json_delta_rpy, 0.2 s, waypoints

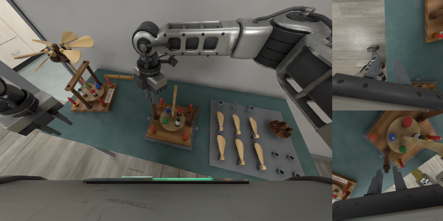R 390 57 995, -5 6 -100, -71 -71 0, 26. L 270 360 982, 0 0 -100, 89 -46 0, 34. Base. Head 0 57. Camera 110 0 1334, 55 0 -84, 0 -100 0

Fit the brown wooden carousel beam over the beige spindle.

{"right": {"position": {"x": 1.1, "y": -0.3, "z": 23.7}, "rotation": {"roll": -0.1, "pitch": -0.1, "yaw": 0.0}}, "base": {"forward": -0.2, "left": 0.0, "turn_left": 0.0}}
